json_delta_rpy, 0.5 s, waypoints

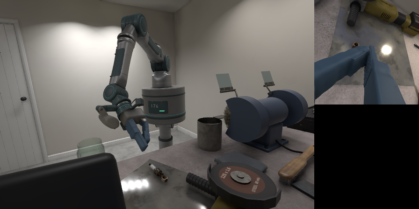R 733 139 102, 46 66 -60, 87 -47 15, 0. Camera 1130 323 314, -93 -31 -19, -31 95 -6

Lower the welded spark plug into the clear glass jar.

{"arm": {"position": {"x": -15.9, "y": -4.6, "z": -13.5}, "rotation": {"roll": 11.2, "pitch": 1.0, "yaw": -5.0}, "grip": 0.37}}
